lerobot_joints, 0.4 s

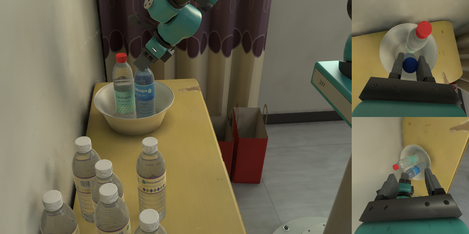R joints 10 20 118 85 -19 158, 546 -358 343, 59 -17 -79, -81 -12 -58, 62. L joints -32 69 70 115 -21 60, 688 -256 228, 59 -26 -76, -40 -92 0, 32. Camera 713 745 699, -10 -82 -56, -99 12 0
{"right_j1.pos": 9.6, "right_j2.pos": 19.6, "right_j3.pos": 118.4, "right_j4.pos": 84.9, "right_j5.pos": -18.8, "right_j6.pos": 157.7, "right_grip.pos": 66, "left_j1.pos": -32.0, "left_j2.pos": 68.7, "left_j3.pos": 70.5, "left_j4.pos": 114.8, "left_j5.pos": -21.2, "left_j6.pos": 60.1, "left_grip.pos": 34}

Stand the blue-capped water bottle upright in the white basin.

{"right_j1.pos": 9.6, "right_j2.pos": 19.6, "right_j3.pos": 118.4, "right_j4.pos": 85.0, "right_j5.pos": -18.8, "right_j6.pos": 157.7, "right_grip.pos": 66, "left_j1.pos": -32.0, "left_j2.pos": 68.8, "left_j3.pos": 70.5, "left_j4.pos": 114.6, "left_j5.pos": -21.1, "left_j6.pos": 60.4, "left_grip.pos": 65}
